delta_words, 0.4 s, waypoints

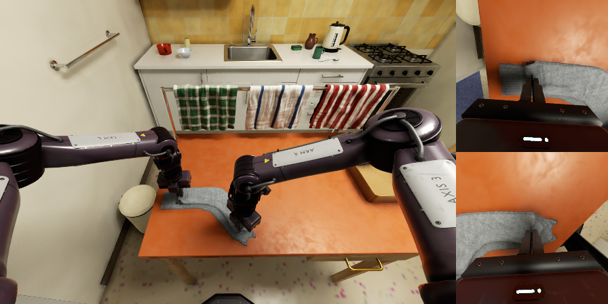R 48 633 255, 0 100 0, 64 0 -77, 3. L -194 633 378, 0 100 0, 100 0 5, 3. Base. Head 0 46. Camera 1505, 0 72 69, 100 0 0

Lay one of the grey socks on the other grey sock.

R left 5 down 8 near 8 tipaway 0 close 3 L left 5 down 8 near 8 tipaway 0 close 3 B500500500
